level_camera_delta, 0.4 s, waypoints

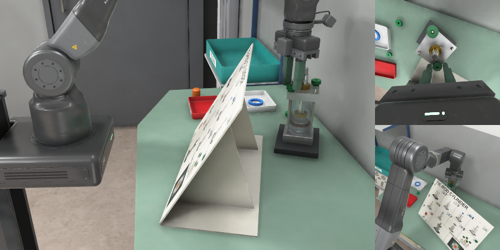R 254 348 951, 0 100 0, 44 0 -90, 28. Base. Camera 531, -1 44 90, 100 2 0

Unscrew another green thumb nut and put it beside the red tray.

R500509500500500500500 B500500500
